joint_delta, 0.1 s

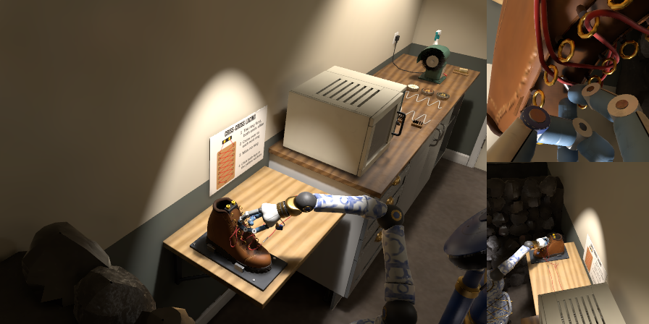R joints 67 52 102 95 -60 34 -61, 668 39 974, 78 42 -46, -32 90 28, 14, tips 0 27 99, 8 5 147, -7 4 147. Torso joints 256. Base. Camera 121 1125 2038, 38 -75 -54, -87 -48 5

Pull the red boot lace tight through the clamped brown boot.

R500500500500500500500499t500500500i499500500m500500500 B500500500
